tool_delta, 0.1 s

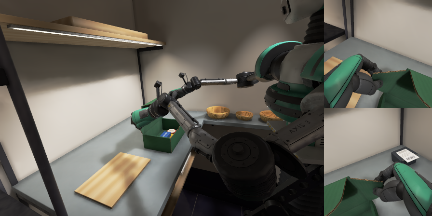R 10 266 945, -66 68 -33, -45 0 89, 0, tips 14 42 124, 23 52 125, 8 55 126, -10 42 56, -22 42 51. L -123 268 665, -16 67 73, 98 0 21, 0, tips 14 -41 124, 24 -51 125, 6 -55 126, -10 -43 56, -22 -42 51. Base. Camera 441, -2 30 95, 100 8 0

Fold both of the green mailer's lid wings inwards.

R500489502487500513501t504526487i497489495m496482489r500500500l500500500 L500511504514500487500t506474488i497510495m498517490r500500500l500500500 B500500500
